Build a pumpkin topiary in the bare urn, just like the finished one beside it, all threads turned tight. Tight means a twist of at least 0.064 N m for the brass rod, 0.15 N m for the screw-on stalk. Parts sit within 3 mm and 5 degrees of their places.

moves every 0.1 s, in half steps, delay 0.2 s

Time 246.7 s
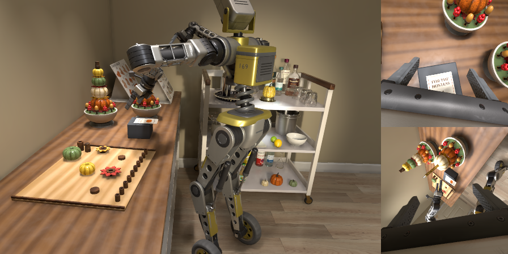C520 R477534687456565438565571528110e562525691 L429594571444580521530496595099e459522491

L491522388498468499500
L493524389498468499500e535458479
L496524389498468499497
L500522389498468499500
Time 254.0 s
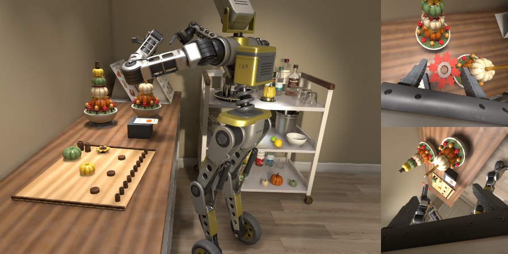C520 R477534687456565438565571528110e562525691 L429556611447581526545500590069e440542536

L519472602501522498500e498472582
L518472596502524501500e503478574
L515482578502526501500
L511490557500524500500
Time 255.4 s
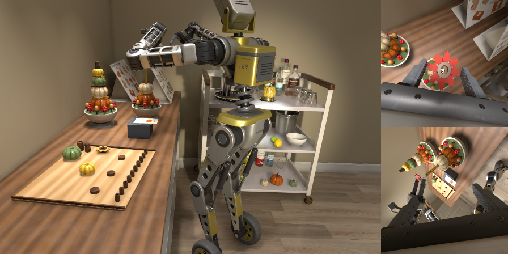C520 R477534687456565438565571528110e562525691 L435548644458581541570500571069e440535559

L500532500
L500528500
L500528500
L500534500
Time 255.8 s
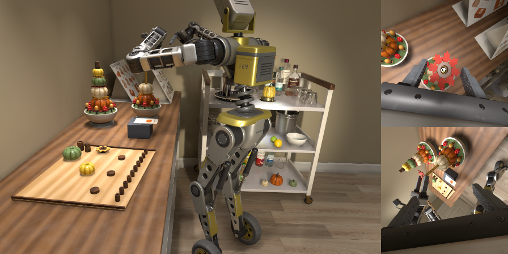C520 R477534687456565438565571528110e562525691 L435555644458581541570500571069e441539557

L500544500
L500556500
L500560500
L500558500
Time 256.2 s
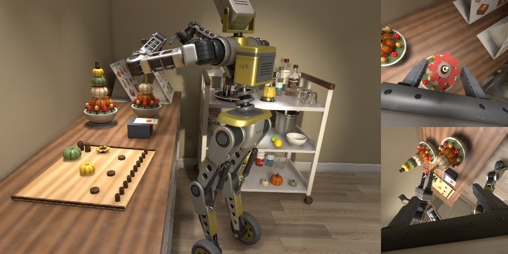C520 R477534687456565438565571528110e562525691 L435563644458581541570500571069e442544555

L500554500
L500542500
L500526500e501504494
L500512500
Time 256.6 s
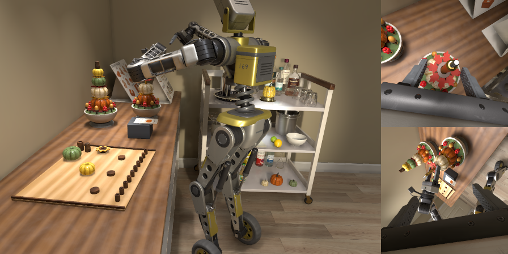C520 R477534687456565438565571528110e562525691 L435576644458581541570500571069e443549553

hold
hold
L500500500500500500523
hold
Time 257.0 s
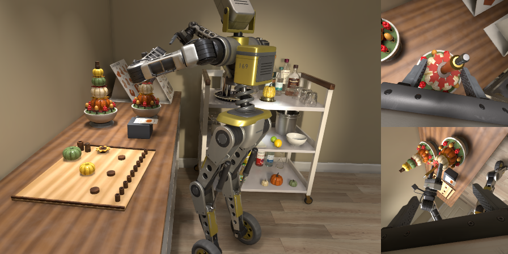C520 R477535687456565438565571528110e562525691 L435578644458581541570500571069e443549552

hold
hold
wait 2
L512496488
L522490474
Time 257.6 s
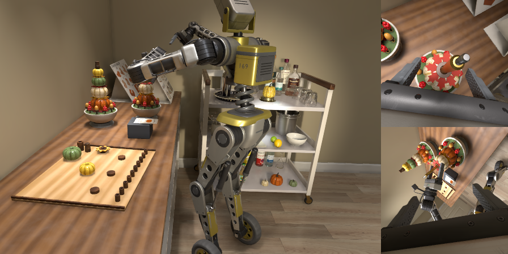C520 R477534687456565438565571528110e562525691 L435578644458581541570500571092e443549552

L528484452500498500500
L524482431500494500500
L492488414500488500500
L458496406500482500500
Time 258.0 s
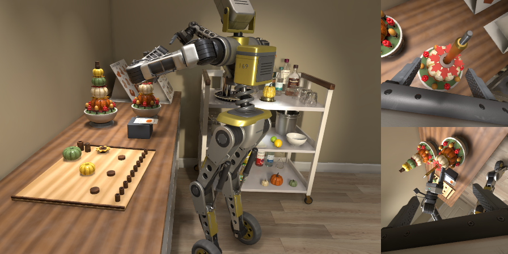C520 R477535687456565438565571528110e562525691 L440576636457581541569500572092e442548545

L443500404500478500500
L440500405500478500500e509468406
L440502405499478502500e514462409
L440502405499478502500
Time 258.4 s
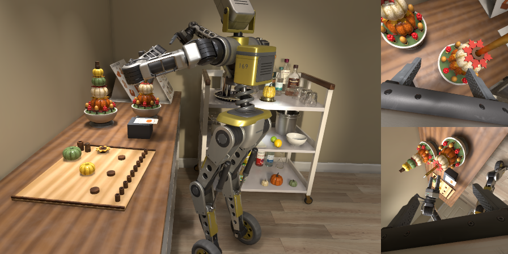C520 R477534687456565438565571528110e562525691 L431575616452580535559500581092e443543525

L443502404500478500500
L444504402500478500500
L446506401500478500500
L449508401500478500500
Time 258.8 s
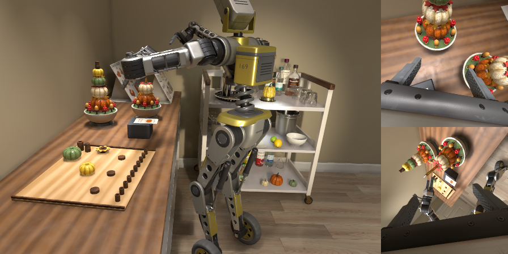C520 R477534687456565438565571528110e562525691 L418575594446580527544500590092e449534506

L452510400499478502500
L453514398499480502500
L456516398500480500500
L458518397500478500497
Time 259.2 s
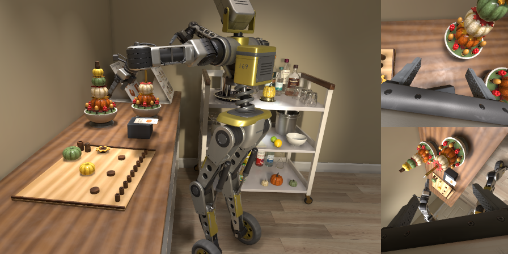C520 R477534687456565438565571528110e562525691 L407577572442580517529501596092e458522492

L460520398500478500500
L463522397500480500500e531470479
L468526396499480502500
L470528397499480502500
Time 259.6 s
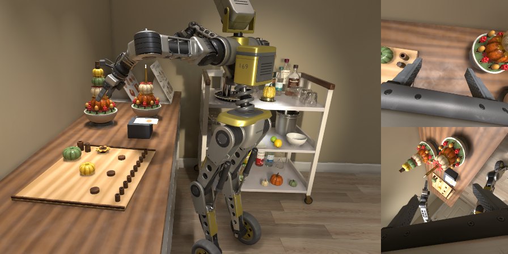C520 R477534687456565438565571528110e562525691 L398581550440580508513500599089e466513486

L470532397500482500500
L472534398500484500496
L474538399500482500500
L473544403500480500500
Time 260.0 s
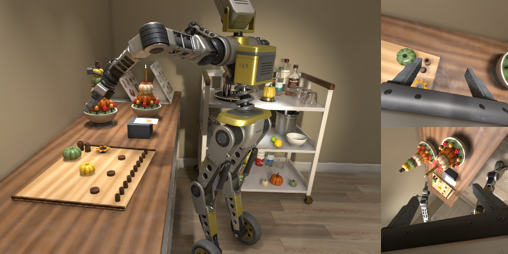C520 R477535687456565438565571528110e562525691 L391588527439579499499500600087e470508484

L476556410499478502500
L479564418499478502500
L484568440500484500500
L490566462
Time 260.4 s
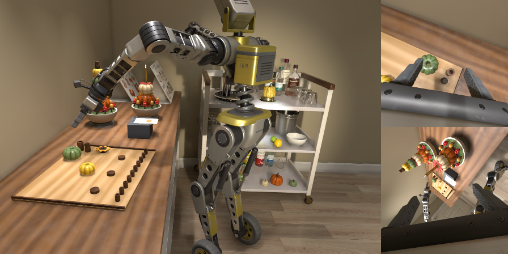C520 R477534687456565438565571528110e562525691 L385599506439579490484500599085e468512485

L495550481
L500532493
L500516500
L500506500
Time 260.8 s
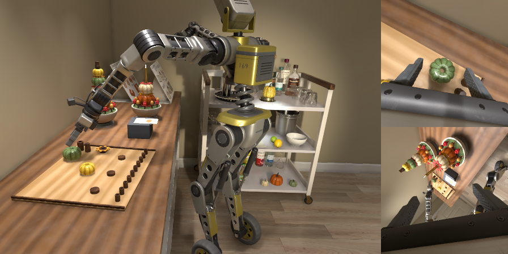C520 R477534687456565438565571528110e562525691 L383611498440579487479500598085e464517487

hold
hold
L498512503
L496526502
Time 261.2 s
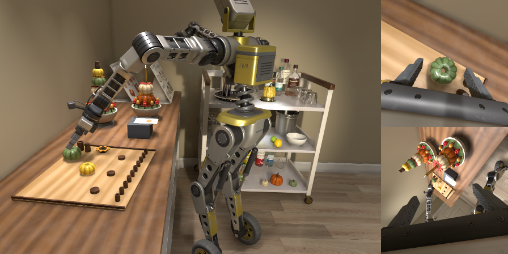C520 R477534687456565438565571528110e562525691 L383613498440579487479500598085e463518487

L495540501500502500500
L497546501
L499540502
L500526500
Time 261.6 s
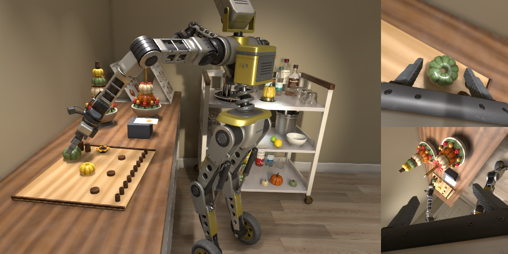C520 R477534687456565438565571528110e562525691 L382621498440579488480500598085e460523490

L500512500
L500504500
hold
L500500500500500500479
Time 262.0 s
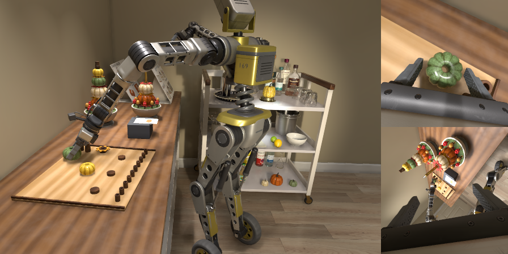C520 R477534687456565438565571528110e562525691 L382624498440579488480500598085e459525491

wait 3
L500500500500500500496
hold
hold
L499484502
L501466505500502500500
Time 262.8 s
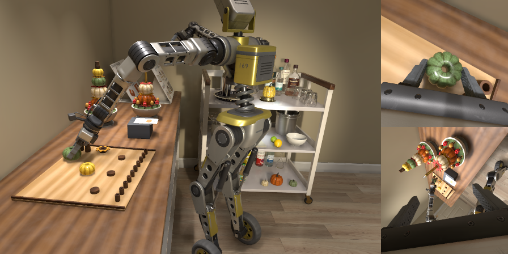C520 R477534687456565438565571528110e562525691 L382624498440579488480500598067e459525491

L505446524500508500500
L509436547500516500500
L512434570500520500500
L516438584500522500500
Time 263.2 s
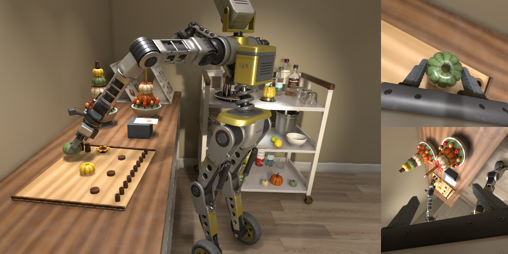C520 R477534687456565438565571528110e562525691 L383616502439579490484500599068e462519488

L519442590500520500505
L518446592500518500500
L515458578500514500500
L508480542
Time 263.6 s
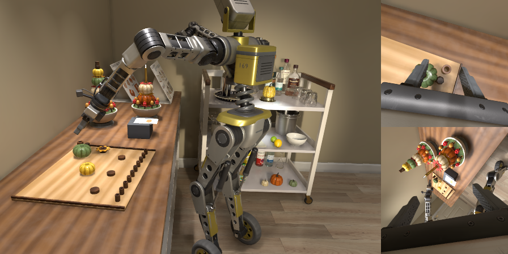C520 R477534687456565438565571528110e562525691 L387602521439579499500501600063e465514486

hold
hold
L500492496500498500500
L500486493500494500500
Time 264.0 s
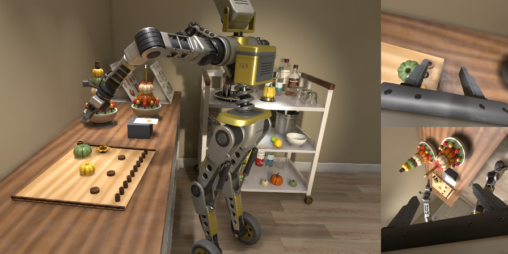C520 R477534687456565438565571528110e562525691 L388598528439579502504501600063e465514486

L499490490500484500500
L499498486500472500500
L499504486500466500500
L500506484500464500500
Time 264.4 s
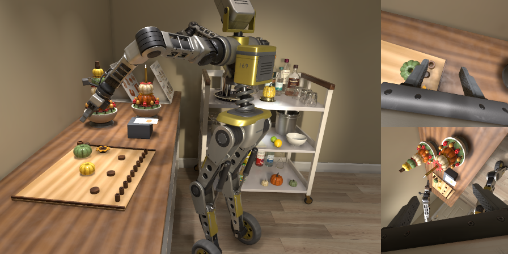C520 R477534687456565438565571528110e562525691 L388596527439579496495501600063e465514486

L500510479500464500500
L501512478500464500500
L500512479500464500500
L502512480500464500500
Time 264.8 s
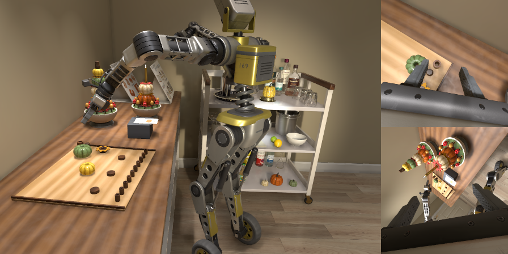C520 R477534687456565438565571528110e562525691 L388598523442579480468501595063e462518488

L502514480500464500500
L502512480499464502500
L503512483500464500500
L503512483500464500504
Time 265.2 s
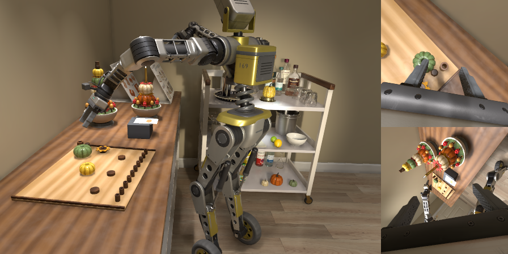C520 R477534687456565438565571528110e562525691 L389600518450579465443500582063e459523491

L502512480500464500500
L504512481500464500507
L504512481500464500500
L503514483500466500504
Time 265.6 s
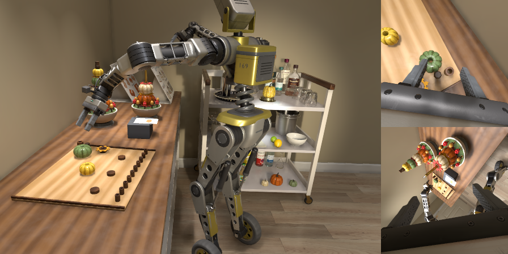C520 R477534687456565438565571528110e562525691 L389603514461579453423500564070e456527495

L503512483500466500500
L505512484500464500503
L506514482500464500500
L504516481500464500503
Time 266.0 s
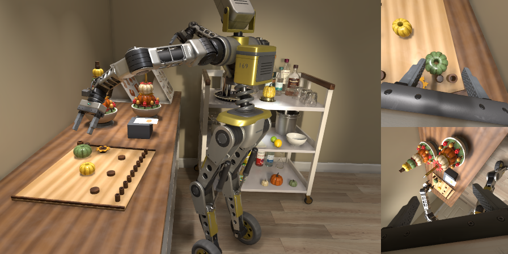C520 R477534687456565438565571528110e562525691 L390606510475579444409500540077e453532499

L506516482500464500500
L505514487499466502500
L503512490499470502500
L502510492500476500500
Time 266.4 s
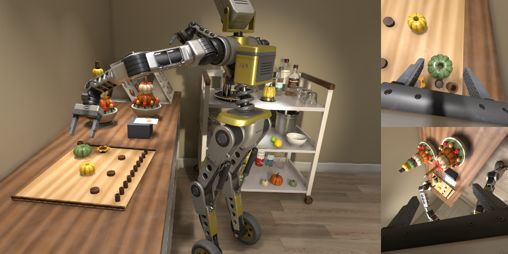C520 R477534687456565438565571528110e562525691 L391609506492579439401500514080e450537504

L503512495500484500500
L502514497500492500503
L499510497
hold
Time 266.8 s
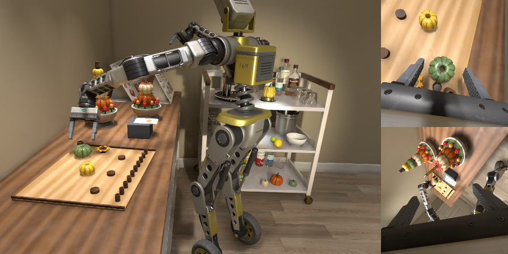C520 R477534687456565438565571528110e562525691 L392612505501579439400500497081e449540507

hold
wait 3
L501512498
L500526496500502500500
L500540493
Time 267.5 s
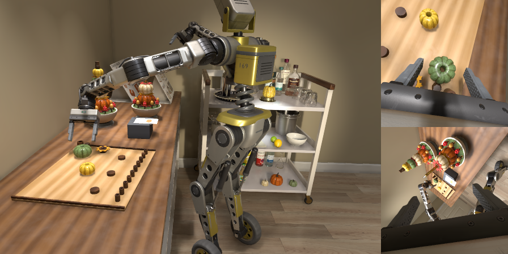C520 R477534687456565438565571528110e562525691 L392613505502579439400500497083e449540508

L500546496500502500500
L501540498
L500526500e494508515
L500512500
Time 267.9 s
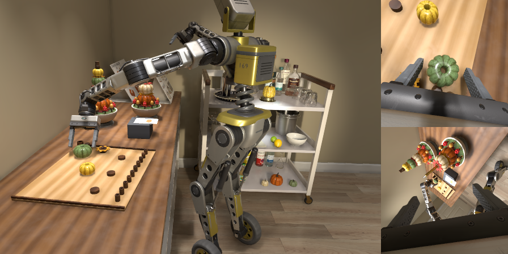C520 R477534687456565438565571528110e562525691 L392622503501579438400500498083e449545511

L499504502
hold
L500500500500500500480
hold
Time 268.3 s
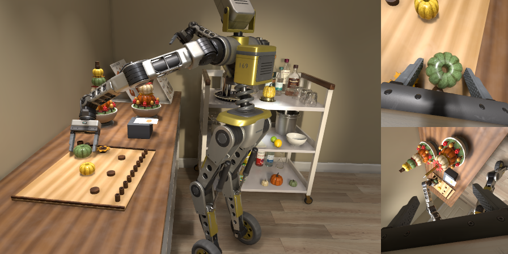C520 R477534687456565438565571528110e562525691 L392624503501579438400500499083e448545512

hold
hold
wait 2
L499484497
L498466496500502500500
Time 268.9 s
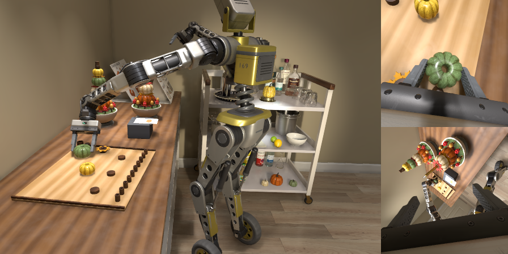C520 R477535687456565438565571528110e562525691 L392624503501579438400500499067e448545512

L497450505500508500500
L498440520500514500500
L498446543500524500500
L497458565500532500500
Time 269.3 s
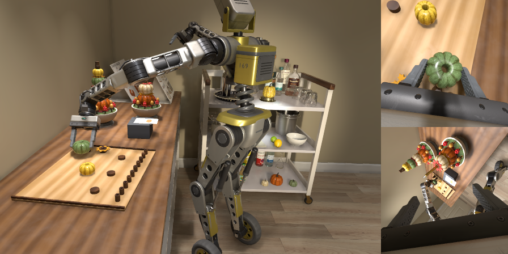C520 R477534687456565438565571528110e562525691 L391616504498579439400500503067e449539507

L498462575498536499500
L497462577500536500500
L498464575500536500500
L498464575500536500500
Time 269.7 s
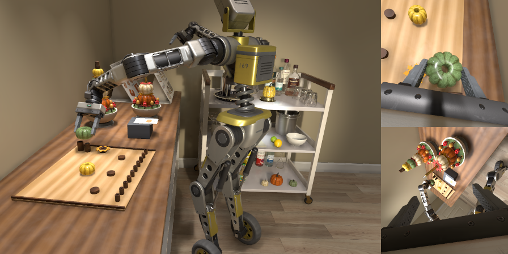C520 R477535687456565438565571528110e562525691 L391606519483579441404500527067e449536506

L497464577500536500500
L498462578500536500500
L498464578500536500500
L499464576500534500500
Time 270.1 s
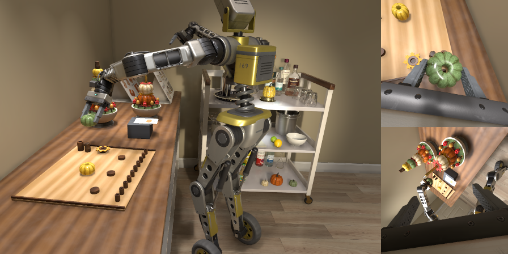C520 R477534687456565438565571528110e562525691 L390598535467579448415500553067e448536507

L502464575500536500500
L506462577500536500500
L508462577500536500500
L509464575500536500500
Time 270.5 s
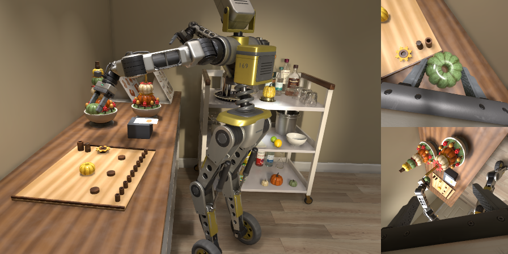C520 R477535687456565438565571528110e562525691 L391590552454579459433500574067e446536511

L512464574500536500500e490490517
L515462574500536500500e489490523
L518462573500536500500
L520464572501536498500
